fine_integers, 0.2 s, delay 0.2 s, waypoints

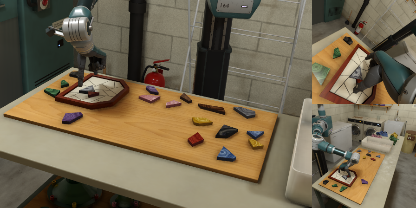R 381 -506 76, 0 1 -100, -94 35 0, 70, tips 15 -11 123, 15 104 124, 6 43 74, -10 40 66, -22 39 59. Base. Camera 1779 -362 656, -90 6 -43, 3 100 7
38130,-50624,7634,-17928,25781,97,6965,1542,-1113,12338,1529,10359,12409,612,4346,7419,-951,3994,6563,-2154,3909,5910,0,0,0

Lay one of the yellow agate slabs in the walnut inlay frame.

39821,-47057,7664,-17930,25778,100,4310,1499,757,12450,1478,8659,12550,614,4366,7442,-953,3986,6563,-2131,3953,5887,0,0,0
